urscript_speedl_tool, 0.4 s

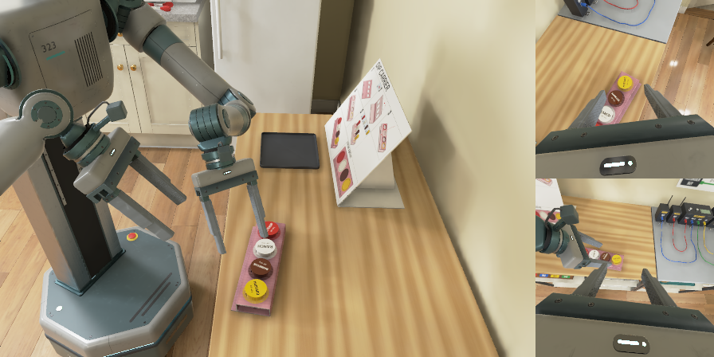R -162 540 543, 64 76 -6, -9 0 -100, 80. L -41 690 621, 27 82 -50, -88 0 -48, 89. Base. Camera 834, 1 64 77, 100 -2 0

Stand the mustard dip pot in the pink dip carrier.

speedl(in_tool([0.000, 0.000, 0.000, 0.00, 0.00, 0.00]), a=5) # right
rq_move(96) # right
speedl(in_tool([-0.015, 0.001, -0.030, 0.00, 0.00, 0.00]), a=5) # left
rq_move(77) # left
set_base([0.000, 0.000, 0.000])
